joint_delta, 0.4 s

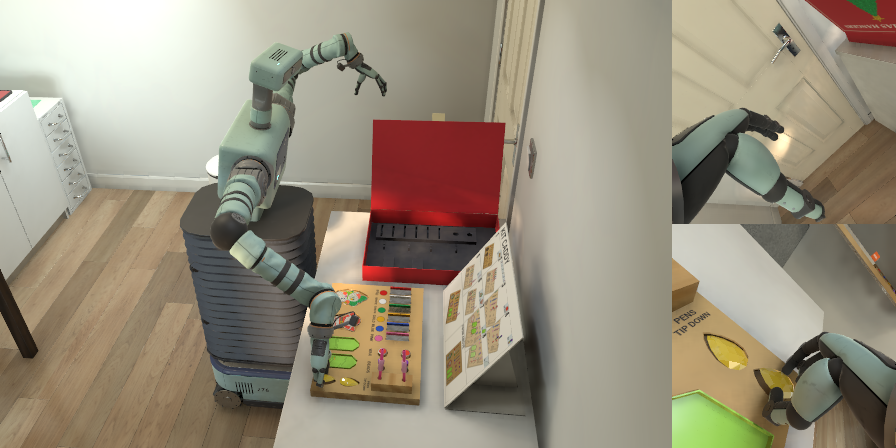R joints 10 106 -37 93 84 -71 137, 345 -677 29, 3 1 -100, -12 -99 -1, 11, tips 14 22 91, 15 54 92, 5 38 54. L joints -29 87 72 122 126 -101 56, 360 432 298, 0 0 -100, -100 0 0, 81, tips 13 11 103, 18 -89 104, 4 -89 105. Torso joints 197. Base. Camera 566 -1686 1266, -13 80 -59, 99 14 -4

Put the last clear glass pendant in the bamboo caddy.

R504493502495509489512496t500502499i501496499m500500500 Lt500500500i499499500m500500500 B500500500
